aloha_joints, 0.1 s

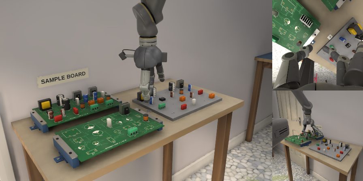R joints -15 43 -38 114 30 42 32, 533 -152 96, 0 -4 -100, -5 -100 4, 32, tips 0 -29 176, 30 124 157, 0 27 178, -30 125 157. Torso joints 849. Base. Camera 395 658 404, 21 -92 -34, -98 -21 -2
[-0.263, 0.756, -0.671, 1.983, 0.524, 0.740, 0.559, 0.21, 0.000, -0.029, 0.176, 0.030, 0.124, 0.157, 0.000, 0.027, 0.178, -0.030, 0.125, 0.157, 0.849, 0.000, 0.000, 0.000]

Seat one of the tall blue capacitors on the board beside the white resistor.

[-0.167, 0.833, -0.724, 1.889, 0.561, 0.849, 0.682, 0.21, 0.000, -0.028, 0.176, 0.030, 0.124, 0.157, 0.000, 0.027, 0.178, -0.030, 0.124, 0.157, 0.849, 0.000, 0.000, 0.000]
